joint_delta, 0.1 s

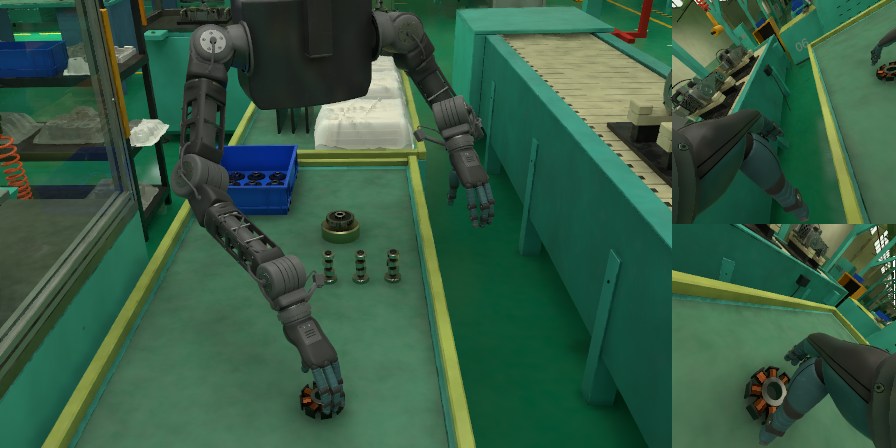R joints 38 20 -38 56 33 -44 6, 682 -218 49, 0 -1 -100, 97 23 0, 96, tips 15 -12 123, 21 105 124, 4 106 125, -13 107 122. L joints 8 33 -20 129 16 -89 35, 469 208 235, 0 0 -100, -100 0 0, 96, tips 15 12 123, 21 -106 124, 4 -106 125, -13 -107 122. Torso joints 431. Base. Camera 1540 -492 874, -83 30 -47, 36 93 -3

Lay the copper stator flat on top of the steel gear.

R501483497454502534485493t500508501i500491501m500491500r500491500 Lt500500500i500500500m500500500 B500500500
